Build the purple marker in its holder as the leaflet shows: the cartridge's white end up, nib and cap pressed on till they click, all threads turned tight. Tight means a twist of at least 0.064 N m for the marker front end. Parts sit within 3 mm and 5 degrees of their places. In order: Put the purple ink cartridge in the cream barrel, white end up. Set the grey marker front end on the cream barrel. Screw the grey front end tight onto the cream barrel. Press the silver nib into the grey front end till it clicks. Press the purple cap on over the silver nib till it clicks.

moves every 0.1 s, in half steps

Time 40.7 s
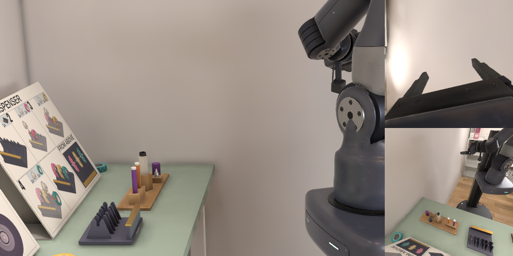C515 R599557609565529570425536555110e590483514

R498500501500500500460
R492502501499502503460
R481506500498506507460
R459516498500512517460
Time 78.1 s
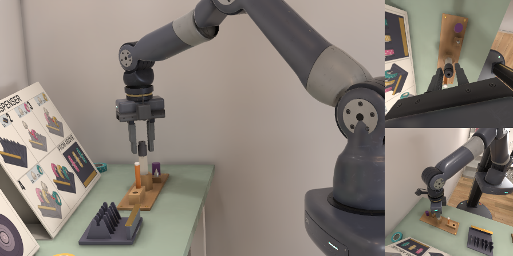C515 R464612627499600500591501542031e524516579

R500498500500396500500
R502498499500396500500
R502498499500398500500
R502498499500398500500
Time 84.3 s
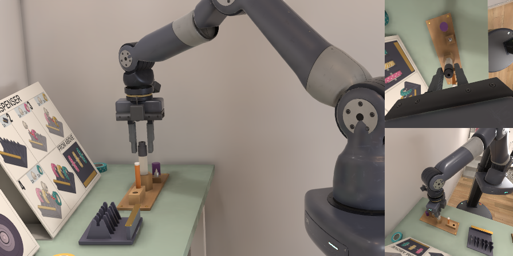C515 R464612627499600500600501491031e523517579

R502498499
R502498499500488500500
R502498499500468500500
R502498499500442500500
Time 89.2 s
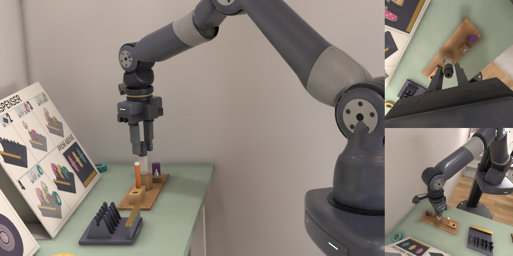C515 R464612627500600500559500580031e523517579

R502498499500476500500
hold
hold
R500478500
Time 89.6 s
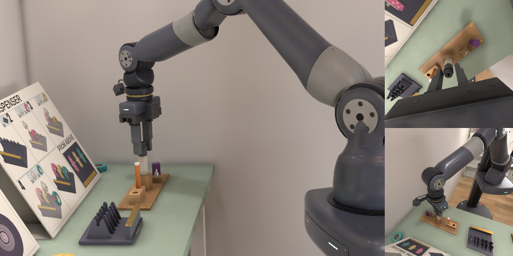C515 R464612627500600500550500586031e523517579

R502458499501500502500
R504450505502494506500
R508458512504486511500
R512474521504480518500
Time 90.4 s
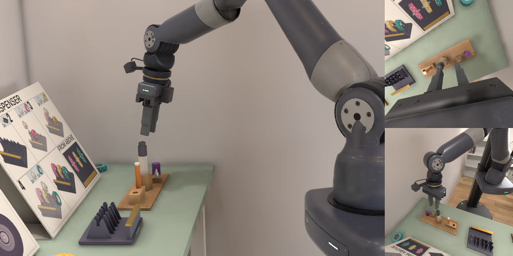C515 R467602634477597503526503596031e534507579

R515504524507472525500
R514518522507472525500
R512532521507474521500
R510560516505482515500
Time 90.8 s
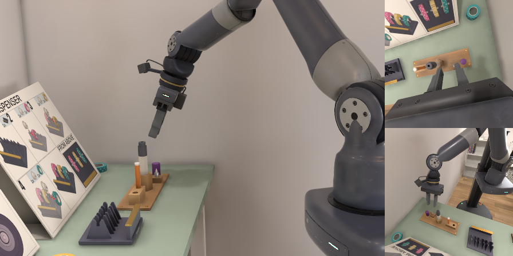C515 R470606640460592501505501600031e539507584

R507578508503490508500
R503574503501496504500
R500554500
R501528497
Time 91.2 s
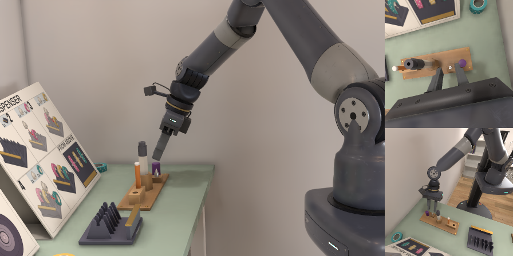C515 R470621641456590500501500600031e536514589

hold
R501498497
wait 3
R499498498
hold
hold
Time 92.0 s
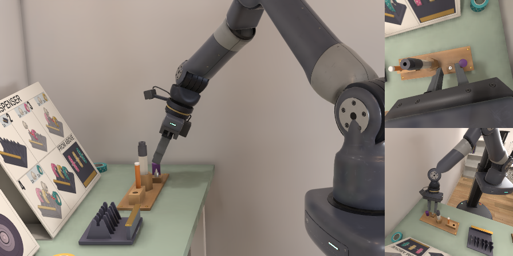C515 R470622641456590501501500600031e536515590

hold
R497516499500500500493
R493534498
R491542499
R493534498
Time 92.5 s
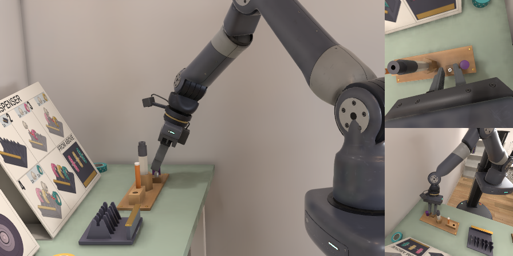C515 R469628641457590500501500600024e534519591

R497520499
R500506500
hold
hold
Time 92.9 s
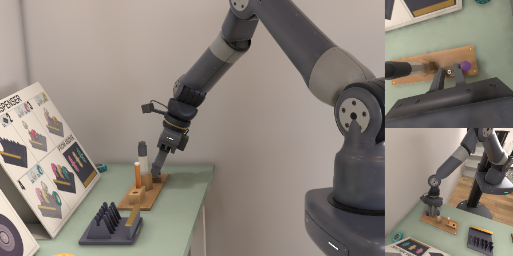C515 R468631641456590501501500600024e533520592

R501498497500500500476
hold
hold
hold
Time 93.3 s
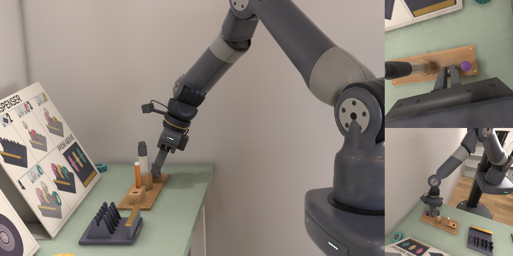C515 R468631641457590500501500600010e533520592

hold
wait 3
R500478500500502500500
R500452500500504500500
R502422499500512500500
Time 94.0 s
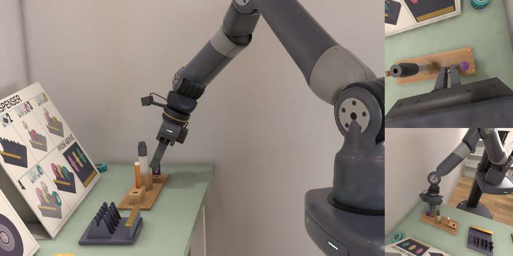C515 R468624641457590502504500600010e534518591

R501400497500520500500
R495398485500524500500
R485406469500528500500
R473430448500528500500
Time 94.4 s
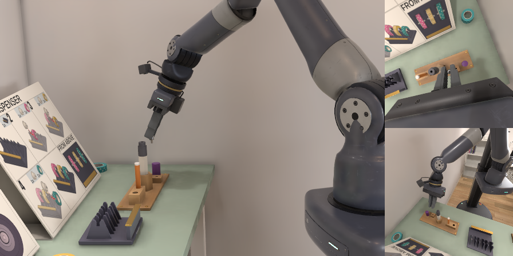C515 R466603637458590510523500597010e539505580

R469452437500526500500
R478482449500518500500
R488504472500508500500
hold
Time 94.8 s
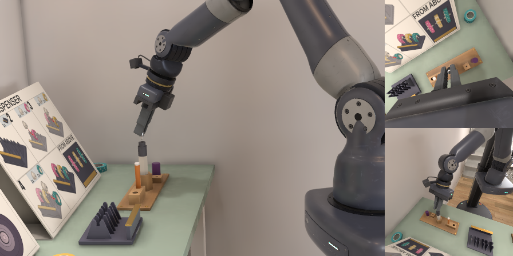C515 R462600627459590514533500594010e538500572

R499502498
R502500499
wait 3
R502504499500502500500
R502508499
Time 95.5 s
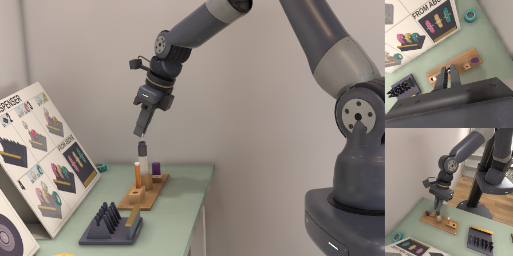C515 R462601628459590514534500594010e538501572

R501510497
R501508497
hold
R500500500
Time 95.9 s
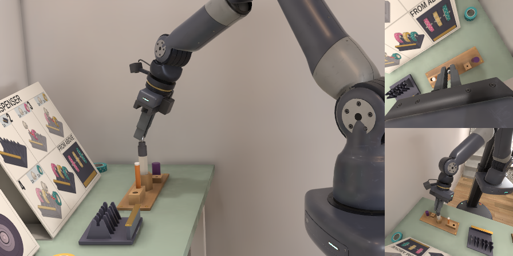C515 R462603627459590515534500594010e537501573

hold
hold
R502504499
R502508499
R500512500
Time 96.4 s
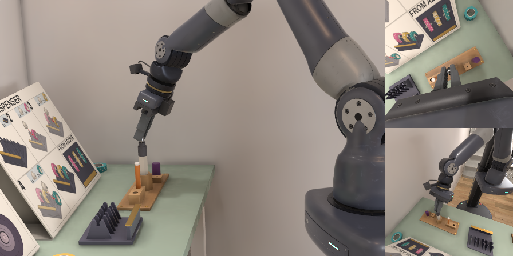C515 R462604628459590515534500594010e537502573

R500516500
R500520500
R499522498
R499524498
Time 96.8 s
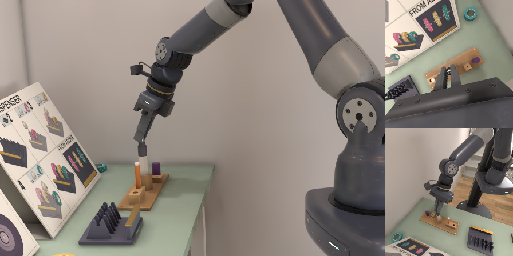C515 R462604628458590515534500594011e536502573

R499520498
R501512497
R501502497
R502494499
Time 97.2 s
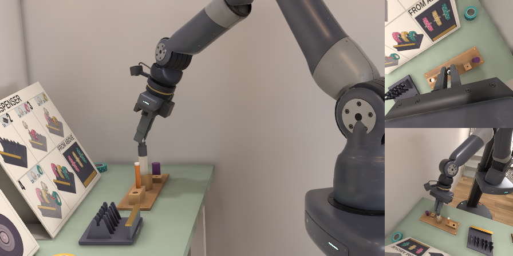C515 R462605628459590515534500594010e536502573

R502488499
R502488499
hold
hold
R501500497
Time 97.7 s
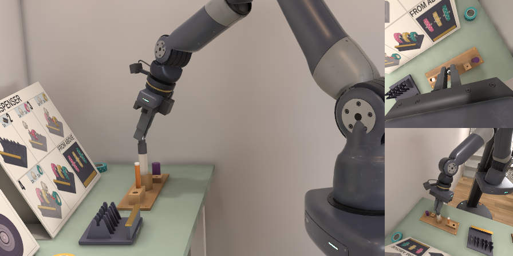C515 R462603628459590515534500594010e537501573

R501504497
R502508499
R502508499
hold
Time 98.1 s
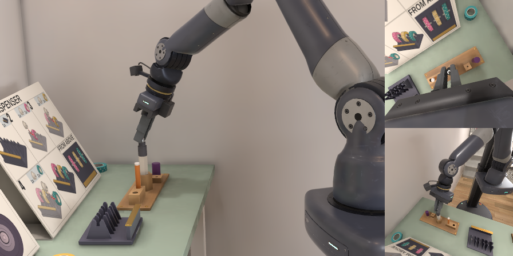C515 R462605628459590515534500594010e536502573

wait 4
R502502499
hold
hold
R502502499500500500526
hold
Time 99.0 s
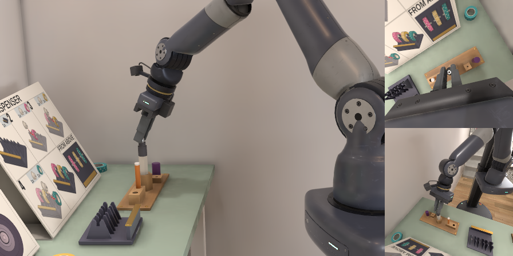C515 R462605628459590515534500594017e536502573

hold
hold
hold
hold
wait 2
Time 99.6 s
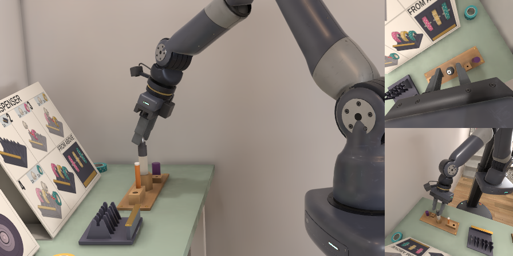C515 R462605628459590515534500594036e536502573

R502480499
R503462501
R506458511500508500500
R511472524500518500500
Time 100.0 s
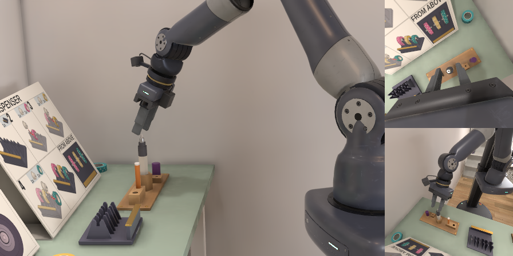C515 R463598629460590516538500593036e538500572

R514490540500528500500
R517506549501534502500
R521516552501538502500
R522520550500538500500
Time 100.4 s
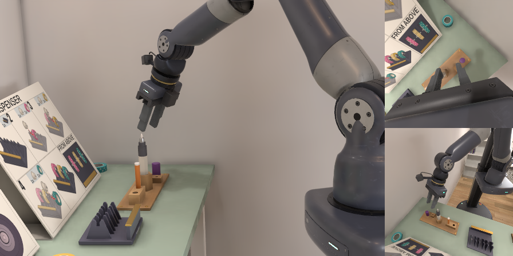C515 R466600640465590526560501580036e538501574

R520528550500536500500
R519542546503534501500
R515566535503526501500
R509580520500516500500
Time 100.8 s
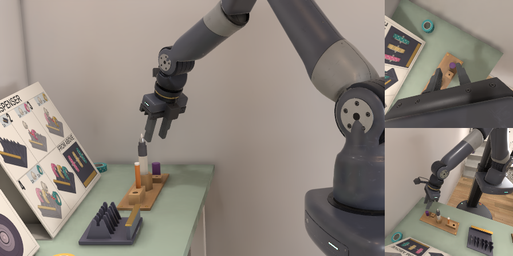C515 R470612649471590533576501565036e535507580

R505574509500508500500
R503552501
R502526499
R502506499
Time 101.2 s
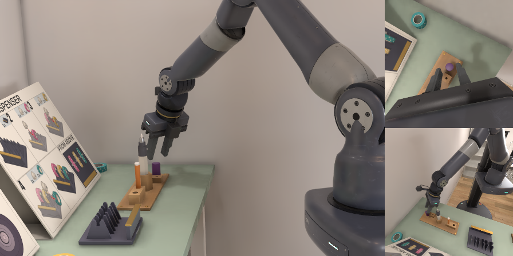C515 R470622650472590534578501563036e531513584

hold
R501498497
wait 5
R498506501
R497518503
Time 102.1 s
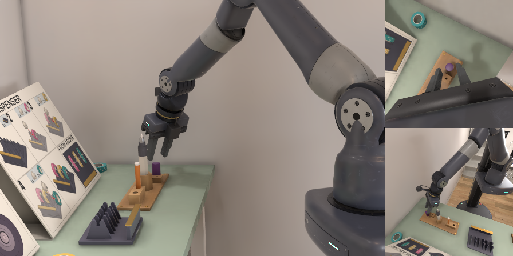C515 R470623650472590534578501563036e531514584

R495534504
R496542506
R496538506
R497526503
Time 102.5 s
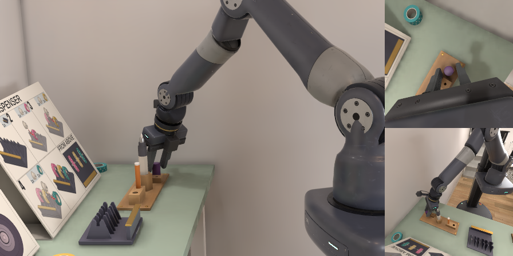C515 R468631651472590534578501563036e528519587

R500512500
hold
R502498499
hold
R502498499500500500464
